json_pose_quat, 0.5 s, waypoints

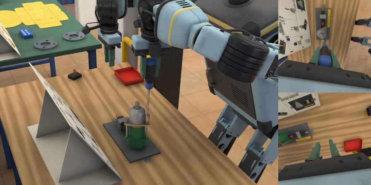R 433 -274 212, 0 0 -100, -1 -100 0, 30. L 428 34 307, 2 -2 -100, -98 20 -3, 29. Base. Camera 924 926 849, -39 -76 -51, -89 45 2
{"right": {"position": [0.433, -0.274, 0.212], "rotation": [0.001, 1.000, -0.003, 0.000], "gripper": 0.030}, "left": {"position": [0.428, 0.034, 0.307], "rotation": [0.003, -0.634, 0.773, -0.015], "gripper": 0.029}, "base": [0.000, 0.000, 0.000]}

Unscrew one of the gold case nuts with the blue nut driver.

{"right": {"position": [0.434, -0.274, 0.211]}, "left": {"position": [0.432, 0.034, 0.301], "rotation": [0.006, -0.957, 0.291, -0.008], "gripper": 0.000}}
